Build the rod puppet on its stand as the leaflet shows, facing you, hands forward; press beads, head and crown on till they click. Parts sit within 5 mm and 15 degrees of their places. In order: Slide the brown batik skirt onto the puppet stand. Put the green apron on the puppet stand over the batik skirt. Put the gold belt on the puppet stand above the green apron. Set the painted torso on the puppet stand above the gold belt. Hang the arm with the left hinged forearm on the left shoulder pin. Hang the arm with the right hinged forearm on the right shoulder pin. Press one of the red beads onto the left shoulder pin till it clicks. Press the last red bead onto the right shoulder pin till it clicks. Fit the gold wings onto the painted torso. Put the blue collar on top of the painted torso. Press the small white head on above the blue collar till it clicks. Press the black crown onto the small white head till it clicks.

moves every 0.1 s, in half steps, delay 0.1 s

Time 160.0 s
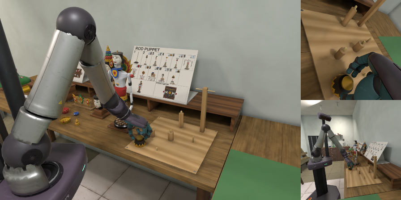C525 R485636448500600500598500518039t515519624i524572625m507573625r490540566l479539560e454510392

Rt500504500i500496500m500495500
Rt500504500i500496500m500495500
Rt500504500i500496500m500495500
Rt500504500i500496500m500499500
Rt500499500i500496500
Ri500495500
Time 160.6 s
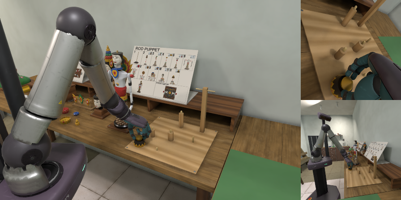C525 R485636448500600500598500518029t515523625i524566625m507568626r490540566l479539560e454510392

Rt500506499i500499500m500496499
Rt501516497i499496499m500493498r500500497l500500498
Rl501500497
Rt501515496i499495498m499493497r500500497
Rt501515497i499493498r500500497l501501497
